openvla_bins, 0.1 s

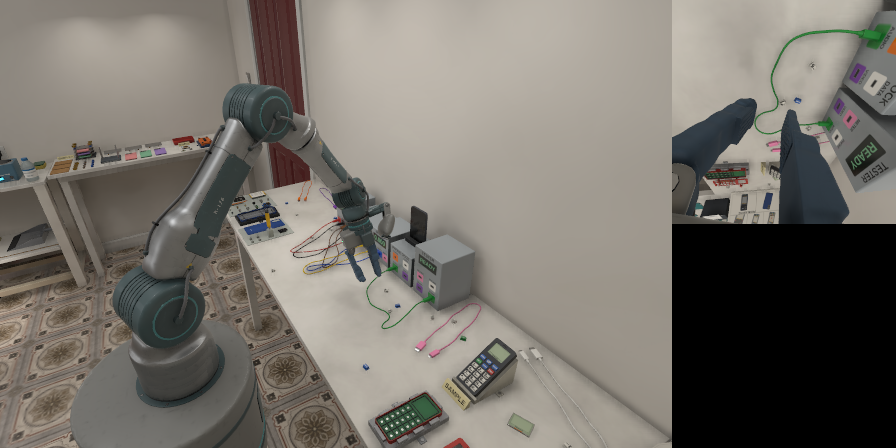R 115 141 1121, 32 91 27, 91 -37 17, 35. Base. Camera 776, -5 -88 -47

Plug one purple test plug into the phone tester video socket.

128 128 128 128 128 128 100 129 145 128
